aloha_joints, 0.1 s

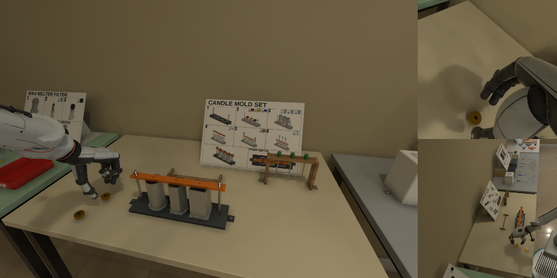R joints -41 -15 138 -41 30 41, 417 264 58, 0 -1 -100, 95 31 0, 55, tips 21 28 176, 34 105 178, 9 105 178, -14 57 94, -31 56 84. Torso joints 371. Base. Camera 157 -332 495, 77 46 -44, 51 -86 -2
[-0.713, -0.256, 2.410, -0.717, 0.525, 0.723, 0.40, 0.021, 0.028, 0.176, 0.034, 0.105, 0.178, 0.009, 0.105, 0.178, -0.014, 0.057, 0.094, -0.031, 0.056, 0.084, 0.371, 0.000, 0.000, 0.000]

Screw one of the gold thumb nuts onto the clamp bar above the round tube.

[-0.707, -0.250, 2.421, -0.724, 0.497, 0.749, 0.41, 0.021, 0.028, 0.176, 0.034, 0.105, 0.178, 0.009, 0.105, 0.178, -0.014, 0.056, 0.093, -0.030, 0.056, 0.084, 0.371, 0.000, 0.000, 0.000]
